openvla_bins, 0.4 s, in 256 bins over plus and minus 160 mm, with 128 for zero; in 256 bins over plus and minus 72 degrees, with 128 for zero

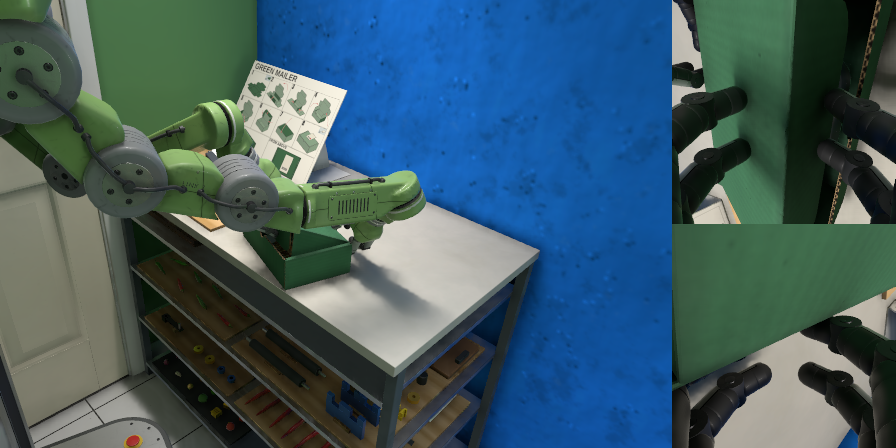R 18 22 1164, -40 30 87, -31 -93 18, 18, tips 18 -17 147, 18 16 146, -18 17 147, -18 -17 147. L -113 -12 1076, 38 65 66, -77 61 -16, 45, tips 19 31 147, 18 -30 147, -18 -29 146, -18 31 147. Base. Camera 1459, 6 -87 -49

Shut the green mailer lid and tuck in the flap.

128 128 128 128 128 128 35 128 128 128 128 128 128 128 128 128 128 128 128 125 134 129 117 119 143 86 128 127 128 128 128 128 128 127 128 128 127 127 128 128 128
